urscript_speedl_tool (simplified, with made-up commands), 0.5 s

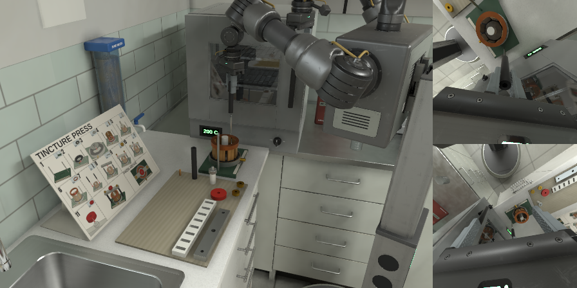R 270 264 1187, 0 100 0, -60 0 -80, 110. L 59 454 1352, 0 100 0, -46 0 89, 19. Base. Camera 1650, 0 46 89, 100 0 0

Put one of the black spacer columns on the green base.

right: speedl(in_tool([0.000, 0.000, 0.000, 0.00, 0.00, 0.00]), a=5)
right: rq_move(0)
left: speedl(in_tool([-0.005, -0.003, 0.025, 0.00, 0.00, 0.00]), a=5)
left: rq_move(254)
set_base([0.000, 0.000, 0.000])
